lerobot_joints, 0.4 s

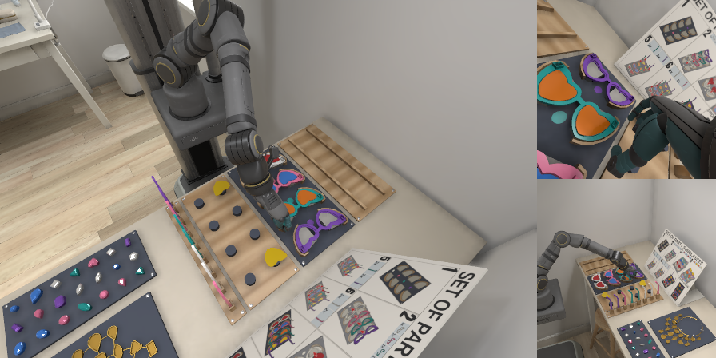R joints -36 47 -50 89 64 38 -47, 599 22 865, -9 -1 -100, 99 10 -9, 31, tips 13 9 94, 13 69 95, 5 36 62. Torso joints 496. Base. Camera 830 -128 1434, -50 29 -82, 52 85 -2
{"j1.pos": -35.7, "j2.pos": 46.7, "j3.pos": -50.2, "j4.pos": 89.3, "j5.pos": 64.4, "j6.pos": 37.5, "j7.pos": -46.9, "grip.pos": 38, "thumb_x.pos": 12.5, "thumb_y.pos": 9.5, "thumb_z.pos": 94.0, "index_x.pos": 12.7, "index_y.pos": 69.1, "index_z.pos": 95.1, "middle_x.pos": 5.2, "middle_y.pos": 36.5, "middle_z.pos": 61.7, "t1.pos": 495.8, "forward.pos": 0.0, "left.pos": 0.0, "turn_left.pos": 0.0}

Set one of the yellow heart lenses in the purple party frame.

{"j1.pos": -19.9, "j2.pos": 56.8, "j3.pos": -44.0, "j4.pos": 70.6, "j5.pos": 69.4, "j6.pos": 39.3, "j7.pos": -51.2, "grip.pos": 33, "thumb_x.pos": 12.8, "thumb_y.pos": 14.4, "thumb_z.pos": 90.2, "index_x.pos": 12.9, "index_y.pos": 65.5, "index_z.pos": 90.6, "middle_x.pos": 5.2, "middle_y.pos": 37.0, "middle_z.pos": 61.2, "t1.pos": 496.0, "forward.pos": -0.1, "left.pos": 0.2, "turn_left.pos": 0.0}
